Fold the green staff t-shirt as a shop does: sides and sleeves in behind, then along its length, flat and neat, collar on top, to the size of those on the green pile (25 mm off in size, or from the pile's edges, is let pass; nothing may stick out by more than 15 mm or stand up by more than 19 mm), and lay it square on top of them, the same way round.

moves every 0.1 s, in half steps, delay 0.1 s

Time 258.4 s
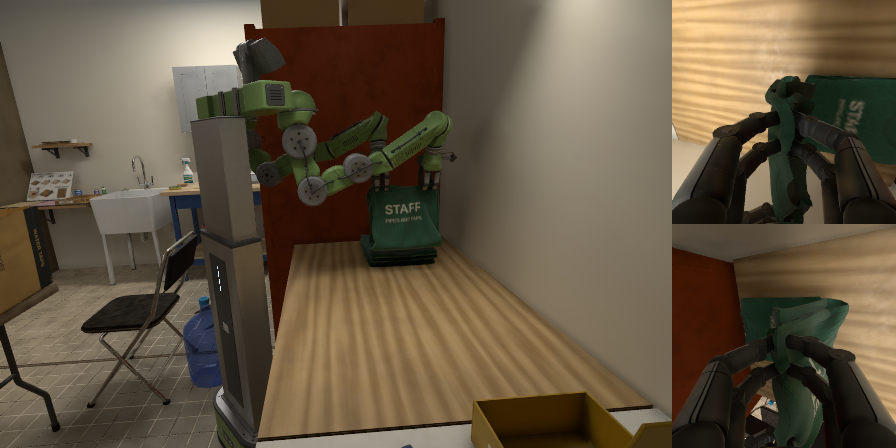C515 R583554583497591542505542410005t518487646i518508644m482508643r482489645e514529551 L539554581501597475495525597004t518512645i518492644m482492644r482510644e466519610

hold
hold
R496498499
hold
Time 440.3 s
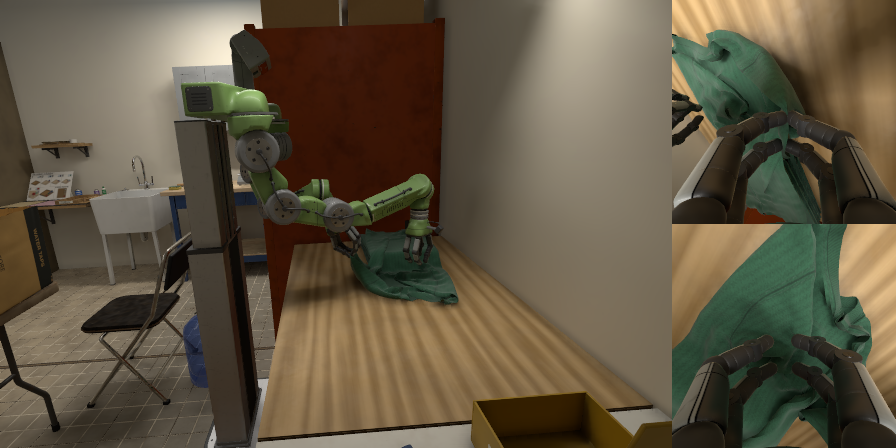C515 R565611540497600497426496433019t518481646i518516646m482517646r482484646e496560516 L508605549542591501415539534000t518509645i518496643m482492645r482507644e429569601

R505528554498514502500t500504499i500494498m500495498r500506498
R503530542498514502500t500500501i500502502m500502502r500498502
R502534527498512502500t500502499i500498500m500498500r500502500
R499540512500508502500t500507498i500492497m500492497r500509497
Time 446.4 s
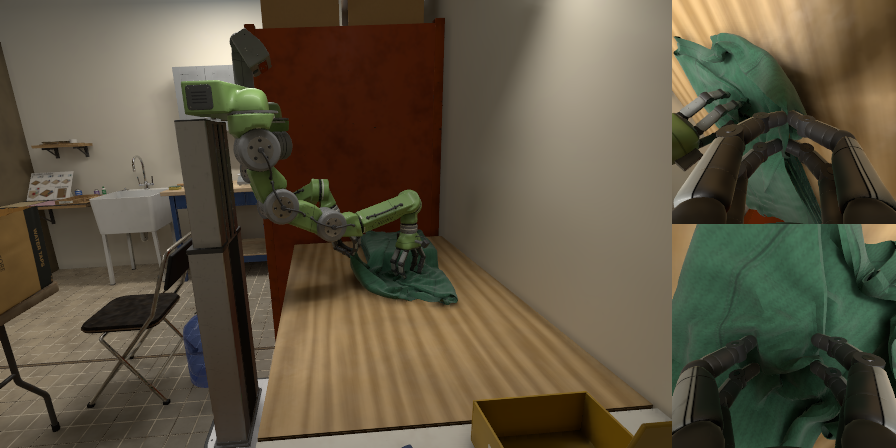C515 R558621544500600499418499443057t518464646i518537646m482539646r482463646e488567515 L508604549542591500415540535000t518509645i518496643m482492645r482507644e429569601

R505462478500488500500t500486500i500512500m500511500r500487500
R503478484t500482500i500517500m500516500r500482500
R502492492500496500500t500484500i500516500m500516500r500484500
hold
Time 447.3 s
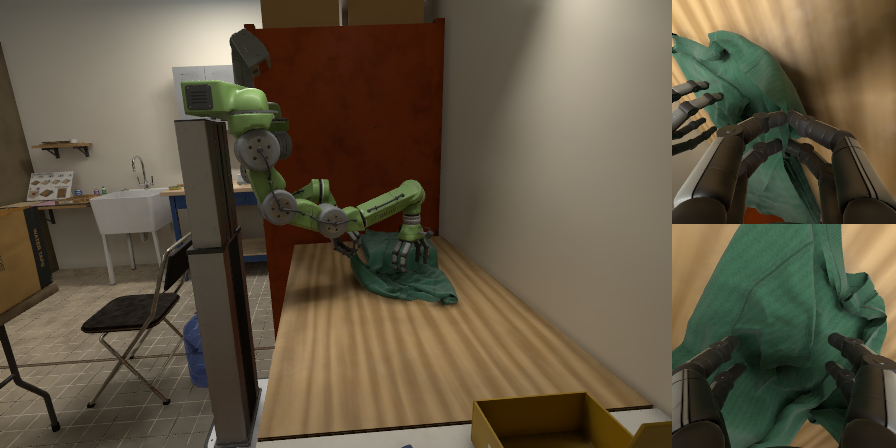C515 R559615541500600499422499438099t518442646i518557647m482558647r482443646e489565513 L508605549542591501415539534000t518509645i518496643m482492645r482507644e429569601

R500496490500498500500
R502494480500494500500
R502492470500492500500
R505490458500490500500
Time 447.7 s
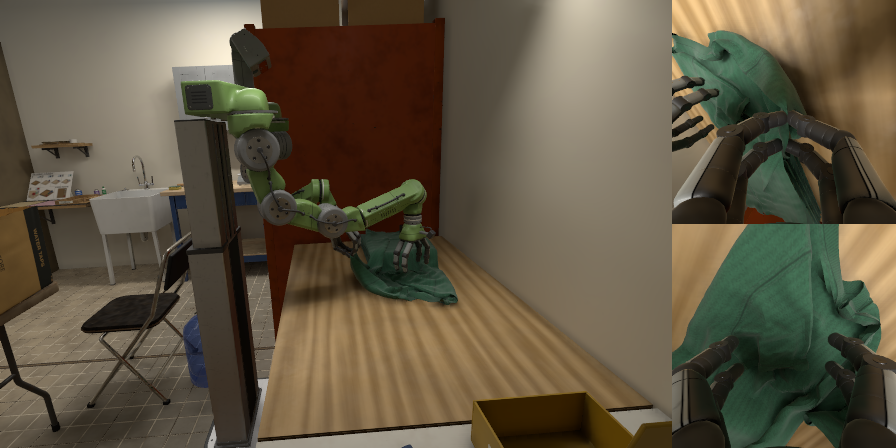C515 R560614537500600499424499435099t518442646i518557647m482558647r482443646e489565512 L508605549542591501415539534000t518509645i518496643m482492645r482507644e429569601

R507486448500490500500
R508484442500488500500
R510484437500486500500
R512484435500484500500 L500498500
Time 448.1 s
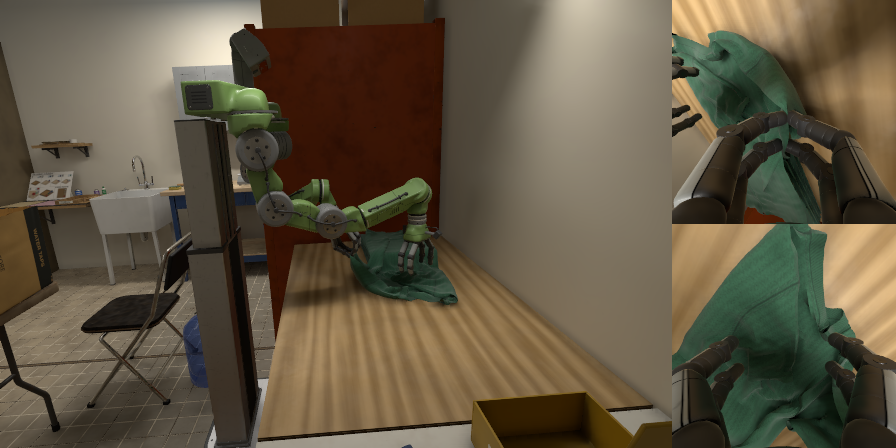C515 R562611525500600500430500429099t518442646i518557647m482558647r482443646e489564507 L508605549542591501415539534000t518509645i518496643m482492645r482507644e429569601

R512482435500484500500 L502494498
R510482437500484500500 L506492499500502502500
R510484437500486500500 L510488500501502504500
R510484437498486500500 L515486499501502504500
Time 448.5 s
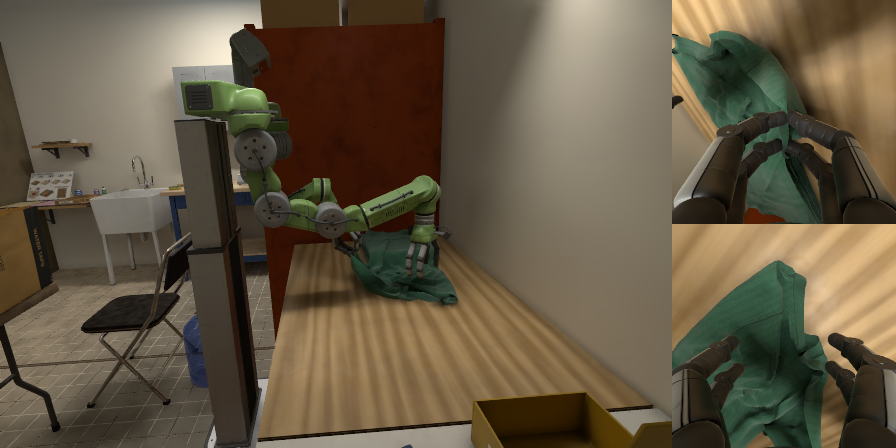C515 R565608510500600500440500420099t518442646i518557647m482558647r482443646e490562501 L510603549540591501414537535000t518509645i518496643m482492645r482507644e430569599

R512482435498486500500 L519482498501504506500
R512482435500484500500 L523480499500506508500
R510482435500484500500 L527478498500506508500
R510484437500486500500 L531478498502506509500
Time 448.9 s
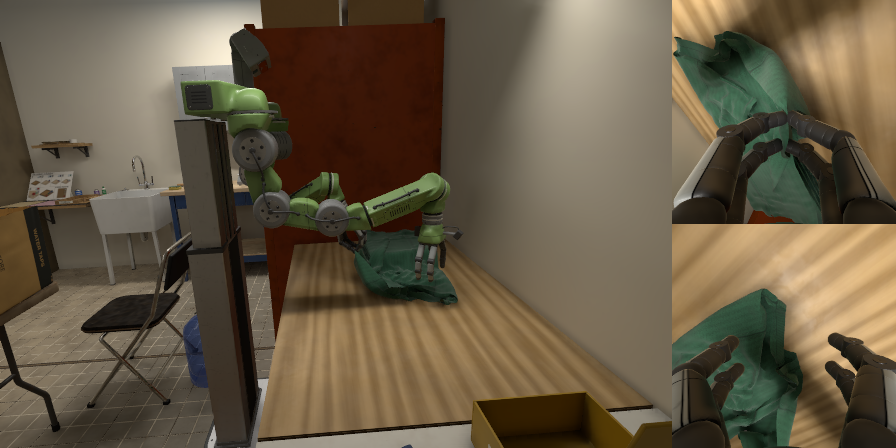C515 R567605498500600500448500415099t518442646i518557647m482558647r482443646e492559496 L514600549536593500414533538000t518509645i518496643m482492645r482507644e435567594

R510482437498486500500 L535478499502506511500
R509484441498486500500 L539478498502506511500
R507484446500488500500 L542482497501506513500
R507486457500490500500 L542486497501508513500e556484469
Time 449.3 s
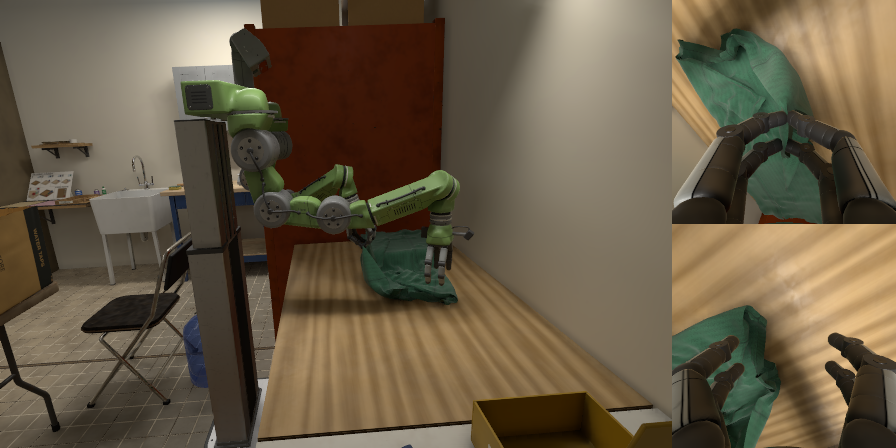C515 R569602485500600500456500410099t518442646i518557647m482558647r482443646e494555491 L522596548528596500413525543000t518509645i518496643m482492645r482507644e445563588

R505488466500492498500 L542490497501508513500e557488471
R503494478498494500500 L541494499502508511500
R501494488498496500500 L542498497502510511500
R499496496 L542504497500510508500
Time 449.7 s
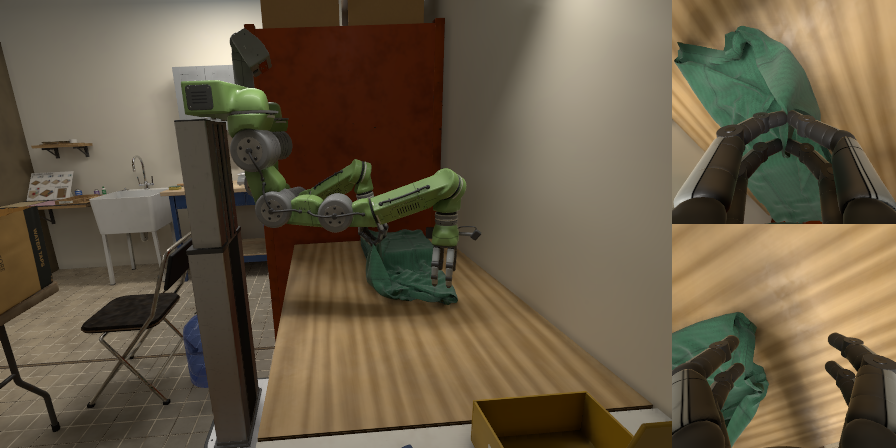C515 R570600479500600500461500408099t518442646i518557647m482558647r482443646e495553489 L533595547518598500415515550000t519508645i518496643m482492645r482507644e456560582

L544508497500510508500
L544512495500512508500
L544514495500512508500
L542518493501512506500
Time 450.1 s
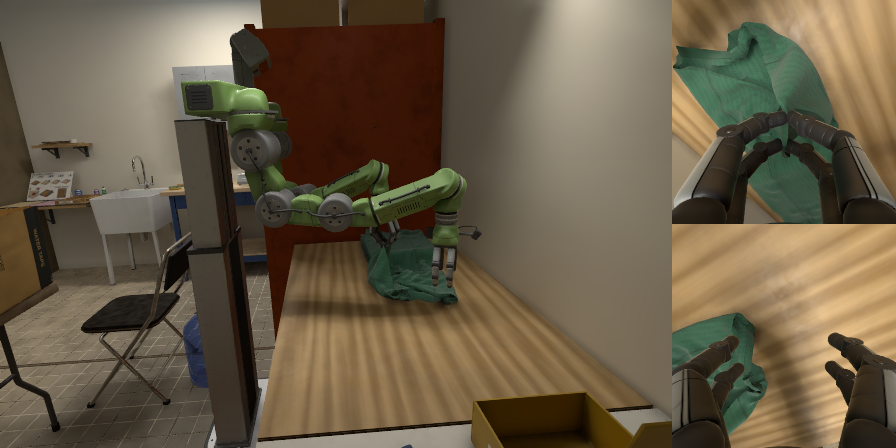C515 R570600479500600500461500408099t518442646i518557647m482558647r482443646e495553489 L541598546512599500417510556000t519508645i518496643m482493645r482507644e467557578

L542520493501510506500
L542522495501510506500
L542524497500512508500
L538526496499512506500
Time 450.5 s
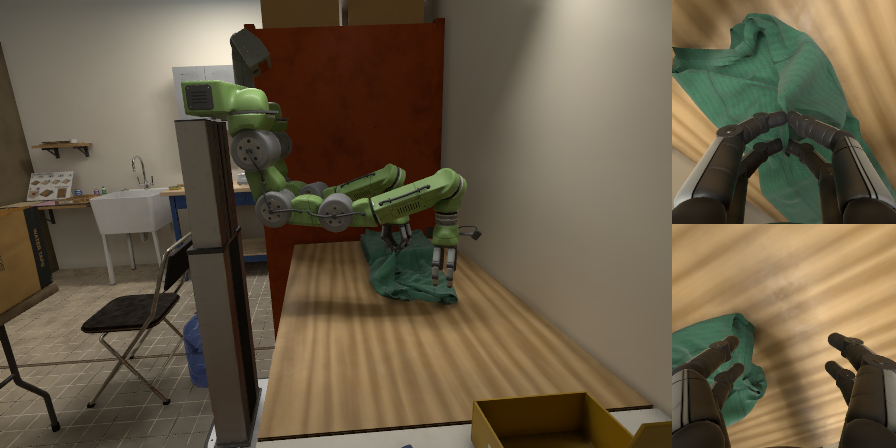C515 R570600479500600500461500408099t518442646i518557647m482558647r482443646e495553489 L550603544505600500422504562000t518508645i518496643m482493645r482507644e478555575

L536526495499510504500
L534530495500510502500
L533534497500510500500
L531540498500510500500
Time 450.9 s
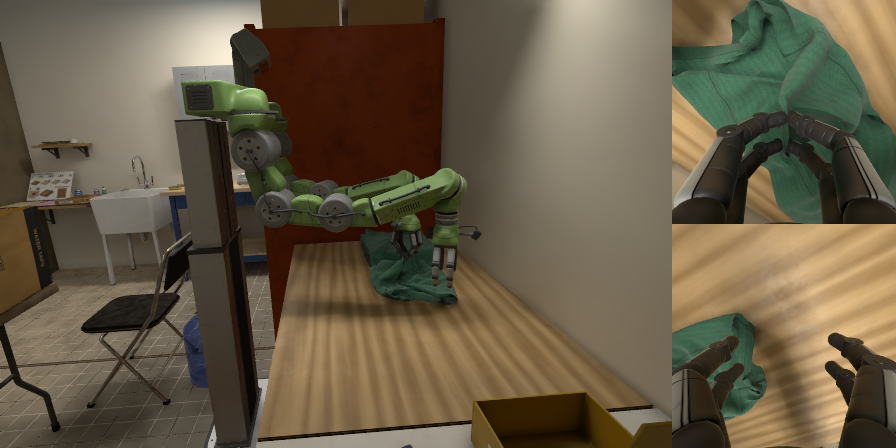C515 R570600479500600500461500408099t518442646i518557647m482558647r482443646e495553489 L559610543502600500427501568000t518508645i518496643m482493645r482507644e486554573

L531542498500510500500
L529542498500510500500
L527540498500508500500
L525536499498508500500
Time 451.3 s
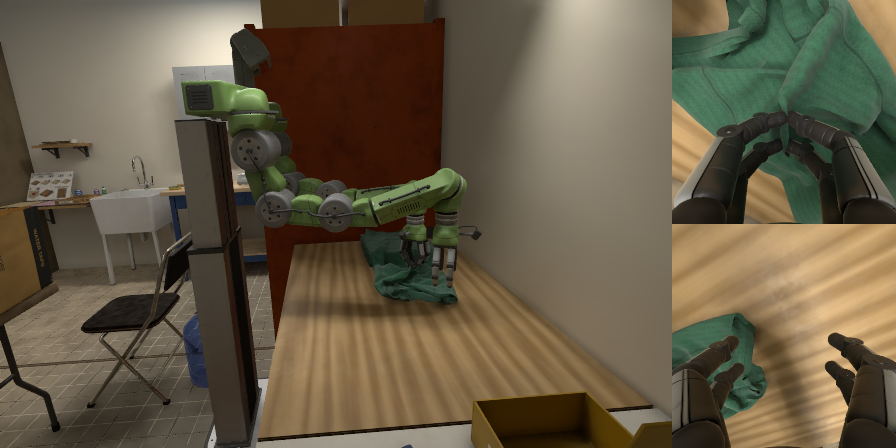C515 R570600479500600500461500408099t518442646i518557647m482558647r482443646e495553489 L565618542500600500431499573000t518508645i518496643m482493645r482507644e493554571

L521532498498506500500
L516526499500506498500
L515522499500506498500
L512516501
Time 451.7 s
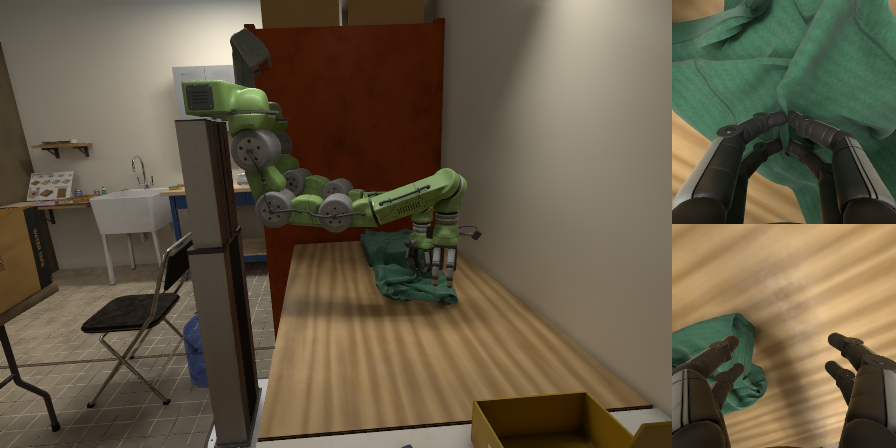C515 R570600479500600500461500408099t518442646i518557647m482558647r482443646e495553489 L569624541499600500435499576000t518508645i518496643m482493645r482507644e498552569

L508512502498502498500
L504508501
L502504500
L500500502500502500500
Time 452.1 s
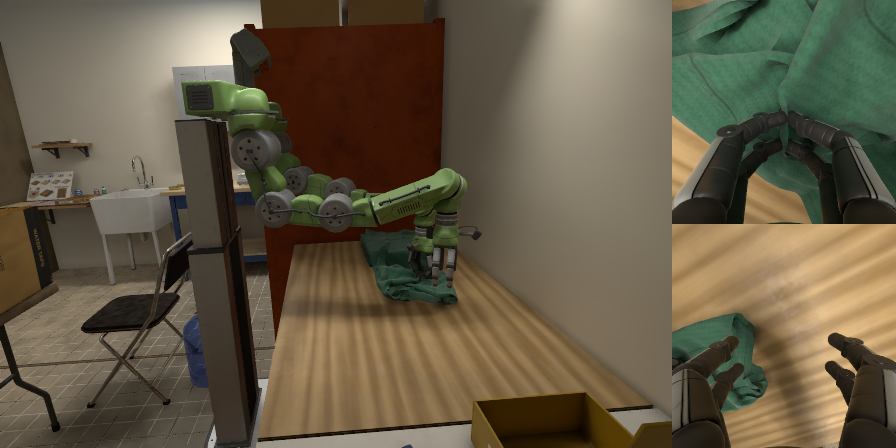C515 R570600479500600500461500408099t518442646i518557647m482558647r482443646e495553489 L571626541500600500435500576000t518508645i518496643m482493645r482507644e499552569

hold
hold
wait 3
L495498503
L495498505
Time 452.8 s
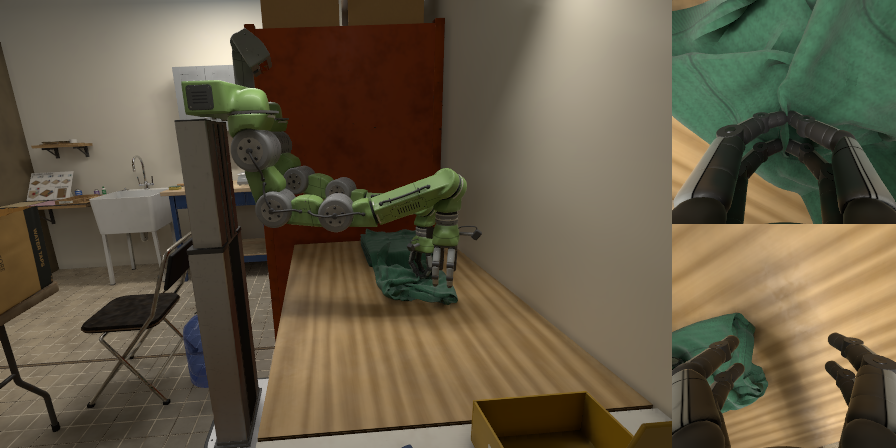C515 R570600479500600500461500408099t518442646i518557647m482558647r482443646e495553489 L571626541500600500436500577000t518508645i518496643m482493645r482507644e499552569

hold
hold
L498498502
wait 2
L500500500
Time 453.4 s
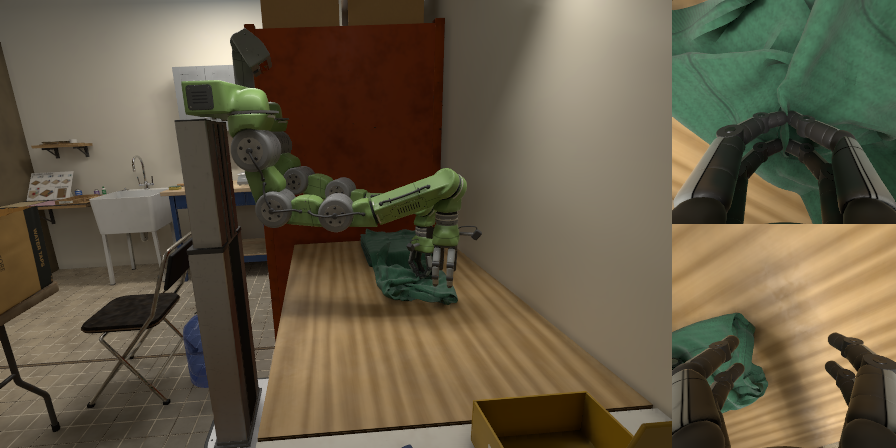C515 R570600479500600500461500408099t518442646i518557647m482558647r482443646e495553489 L571626542500600500436500577000t518508645i518496643m482493645r482507644e499552569

L502500498
L505500497
L507500495
L507500495
